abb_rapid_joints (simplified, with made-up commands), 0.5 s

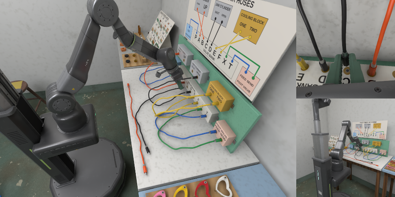R joints -9 45 81 -29 34 37, 703 -14 868, 41 -21 -89, 13 98 -17, 12. Torso joints 380. Base. Camera 278 -635 1439, 24 70 -68, 94 -33 0
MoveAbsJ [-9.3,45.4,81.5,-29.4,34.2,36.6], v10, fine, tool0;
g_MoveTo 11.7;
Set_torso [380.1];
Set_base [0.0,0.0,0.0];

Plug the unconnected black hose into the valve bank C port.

MoveAbsJ [-9.3,46.2,79.6,-28.9,35.0,35.8], v20, fine, tool0;
g_MoveTo 0.0;
Set_base [0.2,0.0,0.0];
